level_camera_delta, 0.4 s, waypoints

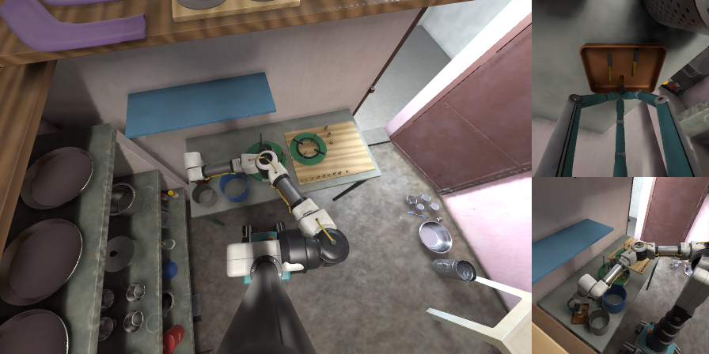R -424 1025 451, -26 93 26, -94 -18 -30, 5, tips 0 -9 199, 7 4 199, -8 4 199. Base. Camera 1076, 0 93 36, 100 0 0

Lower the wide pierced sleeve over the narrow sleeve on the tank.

R519500480500500500501t500500500i501501500m500500500 B500500500
